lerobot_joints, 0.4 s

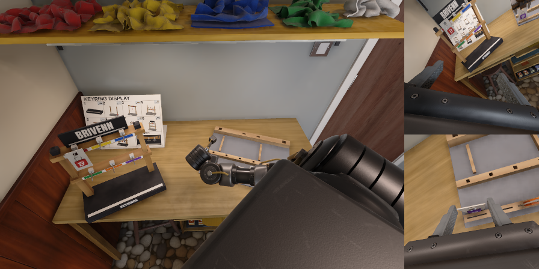R joints 11 35 -39 92 43 -85 -120, 482 -476 90, 26 -56 -78, -91 -42 0, 61. L joints -27 34 -24 139 -5 -26 150, 341 138 268, 75 -59 -30, -59 -40 -69, 110. Torso joints 927. Base. Head -45 46. Camera 107 -57 825, 49 -49 -72, -71 -71 0
{"right_j1.pos": 10.9, "right_j2.pos": 35.2, "right_j3.pos": -38.9, "right_j4.pos": 91.8, "right_j5.pos": 42.7, "right_j6.pos": -85.2, "right_j7.pos": -120.4, "right_grip.pos": 56, "left_j1.pos": -27.3, "left_j2.pos": 33.8, "left_j3.pos": -23.9, "left_j4.pos": 139.3, "left_j5.pos": -5.1, "left_j6.pos": -26.0, "left_j7.pos": 150.2, "left_grip.pos": 100, "t1.pos": 927.1, "forward.pos": 0.0, "left.pos": 0.0, "turn_left.pos": 0.0, "pan.pos": -45.1, "tilt.pos": 45.7}

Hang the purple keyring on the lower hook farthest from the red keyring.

{"right_j1.pos": 10.9, "right_j2.pos": 35.1, "right_j3.pos": -38.6, "right_j4.pos": 91.7, "right_j5.pos": 42.5, "right_j6.pos": -85.2, "right_j7.pos": -120.5, "right_grip.pos": 45, "left_j1.pos": -27.3, "left_j2.pos": 33.8, "left_j3.pos": -23.9, "left_j4.pos": 139.2, "left_j5.pos": -5.1, "left_j6.pos": -26.0, "left_j7.pos": 150.3, "left_grip.pos": 100, "t1.pos": 927.1, "forward.pos": -0.1, "left.pos": 0.0, "turn_left.pos": 0.0, "pan.pos": -45.1, "tilt.pos": 45.7}
